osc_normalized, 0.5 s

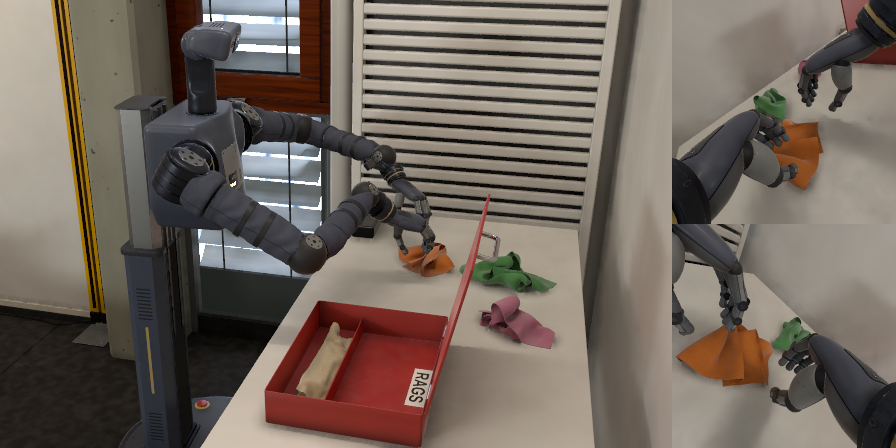R 576 140 888, 18 14 -97, 94 27 21, 36, tips 15 21 124, 21 72 125, 4 72 125, -13 73 121, -28 75 109. L 548 270 898, 2 -32 -95, -89 43 -17, 36, tips 15 -21 125, 21 -72 125, 4 -72 125, -12 -73 122, -28 -75 109. Base. Camera 701 -1811 1747, -16 91 -38, 98 17 0

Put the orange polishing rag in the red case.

[0.060, 0.060, -0.039, 0.022, 0.062, -0.276, 0.09, -0.002, -0.026, 0.002, 0.000, 0.023, -0.004, 0.000, 0.026, 0.002, 0.000, 0.021, 0.000, -0.001, 0.020, 0.000, 0.144, -0.014, 0.019, 0.012, 0.148, -0.134, 0.34, 0.001, -0.011, -0.005, 0.000, 0.014, 0.000, 0.000, 0.010, 0.002, 0.000, 0.017, 0.000, -0.001, 0.010, 0.000, 0.000, 0.000, 0.000]
